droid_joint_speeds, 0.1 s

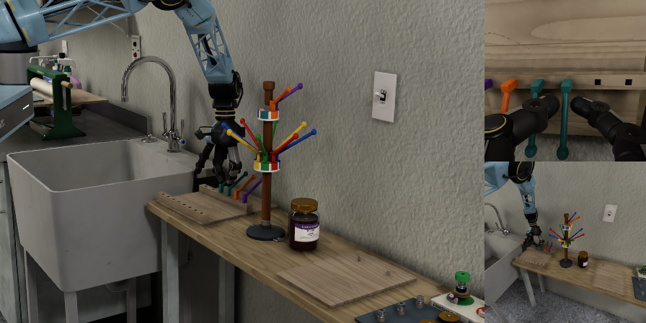R joints -16 68 36 82 -53 53 -45, 670 442 71, 2 -12 -99, -46 88 -12, 12, tips 0 -19 176, 30 125 157, 0 16 178, -30 122 159. Torso joints 607. Camera 579 -1423 612, 7 96 -25, 100 -7 1

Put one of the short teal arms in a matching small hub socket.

[-0.04, -0.02, -0.04, 0.03, -0.04, -0.02, 0.08, 0.98, 0.000, 0.020, 0.000, 0.000, 0.000, 0.000, 0.000, -0.015, 0.000, 0.000, 0.000, 0.000, 0.000]
